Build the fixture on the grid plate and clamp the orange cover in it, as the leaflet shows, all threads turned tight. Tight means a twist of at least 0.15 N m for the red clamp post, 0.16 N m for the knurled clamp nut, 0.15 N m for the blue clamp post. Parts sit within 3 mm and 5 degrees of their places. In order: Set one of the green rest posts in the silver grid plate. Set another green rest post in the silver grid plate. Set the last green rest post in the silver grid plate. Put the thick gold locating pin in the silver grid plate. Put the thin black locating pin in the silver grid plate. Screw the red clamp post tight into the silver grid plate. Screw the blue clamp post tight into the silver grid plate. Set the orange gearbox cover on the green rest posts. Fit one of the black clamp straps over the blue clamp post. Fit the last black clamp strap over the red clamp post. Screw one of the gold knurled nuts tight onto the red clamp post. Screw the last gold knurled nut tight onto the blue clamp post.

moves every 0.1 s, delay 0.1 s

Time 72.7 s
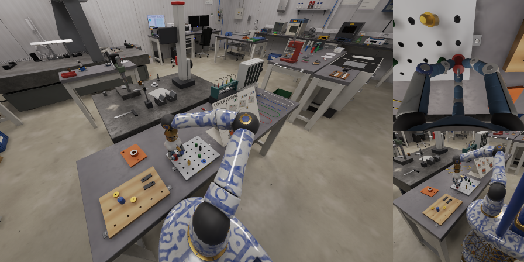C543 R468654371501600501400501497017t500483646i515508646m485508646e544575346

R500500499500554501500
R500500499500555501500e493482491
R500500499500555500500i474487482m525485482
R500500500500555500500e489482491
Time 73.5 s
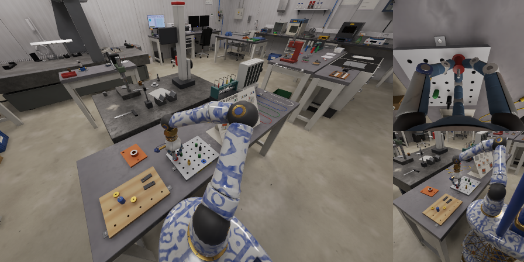C543 R468654371501600501498499600017t500484645i515508646m485508645e535559338

R500500500501554500500e486484489
R501500500501555500500t500520488
R501500500500556500500t500520489i474487483m524485483e483484488
R501500500500555500500
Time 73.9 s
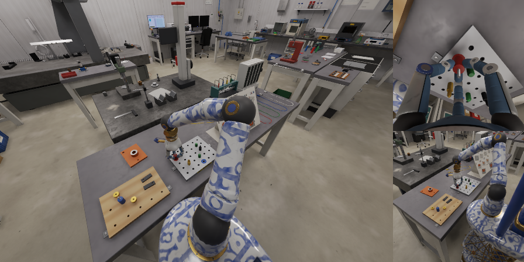C543 R468654371501600501569499572017t500484646i515508646m486508645e529552333

R501500500500555500500e484487489
R501500500501554500500
R501501500501555500500
R501501500500551500500e472486483
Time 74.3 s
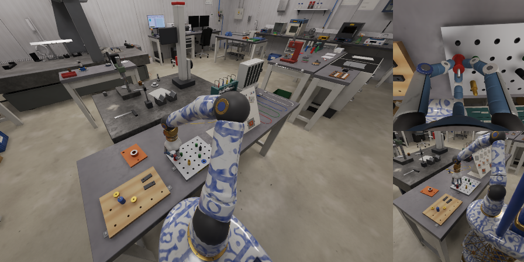C543 R468654371501600501600499502017t500484646i515508646m485508645e522547328

R501500501500533500500
hold
Rt500517491i477489486m521487486
Rt500518490i476488485m523487485
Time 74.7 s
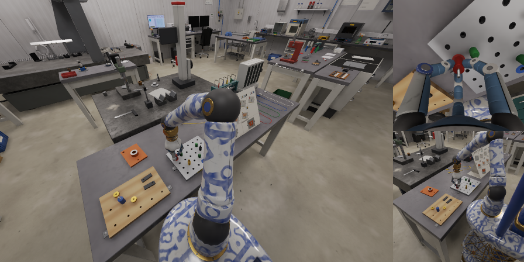C543 R468654371500600501589500454017t500484646i515508646m485508645e514543324

Rt500515492i480490488m519489488
Rt500505498i493496497m507496497e497498498
R501500500500496500500t500499500i501500500m499500500
R501501500500487500500t500499500i501501500e496499498
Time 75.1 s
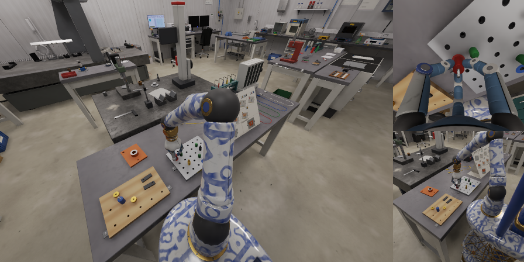C543 R468654371501600501589500455019t500483646i515509646m484508646e514542324

R501501500500476499500t500499500i502501500m499501500
R500500500500462499500t500499500i502501500m499501500
R501500500500450500500t500497500i503502500m498502500e514506509
R501500500500444500500t500497499
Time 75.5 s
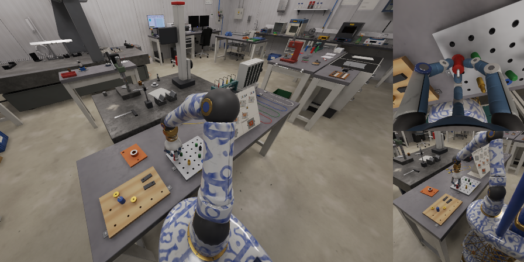C543 R468654371501600501600499495024t500480646i517510646m482509646e514542324

R500500500499442500500i502501500e518509511
R499500499499443499500
R500500500500443500500i501500500m499501500e519512512
R500500500500443500500t500499501i501501500
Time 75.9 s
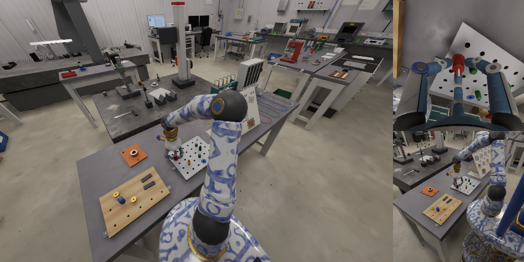C543 R468654371501600501572498570028t500477645i519511646m481510646e520546328

R500500500500442500500i502501500m499501500e520515513
R499500500500443500500t500499501m499501500
R500500500499443500500e519517513
R500500500499443499500
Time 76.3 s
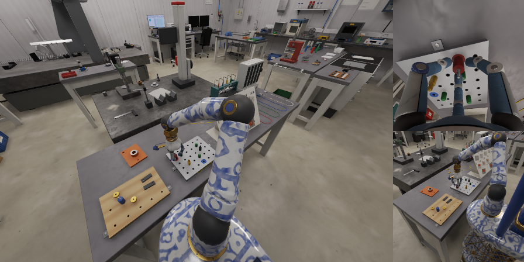C543 R468654371501600501497499600031t500476646i521512646m480511646e528551333

R500500500500443500500e517519513
R500500500500443500500
R501500500500443500500e515521512
R500500500500442499500
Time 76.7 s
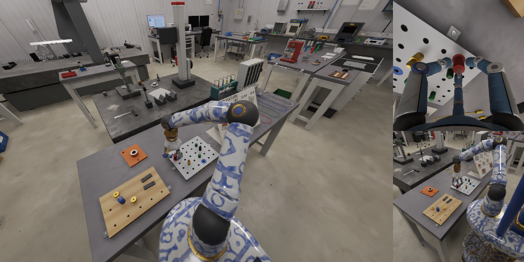C543 R468654371501600501425500566032t500476646i521512646m479512646e535559338

R499499499500442499500e512521512
R499499499500443500500
R500500500500443500500e512521510
R500500500500444500500
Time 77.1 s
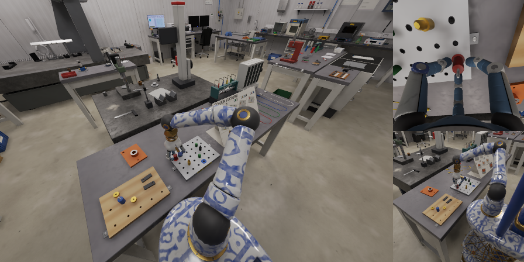C543 R468654371500600501401501489032t500476646i521512646m479512646e541568342

R500500500500443499500e507521510
R500500500500442499500
R500500500500442500500
R499500500500443500500e505519507
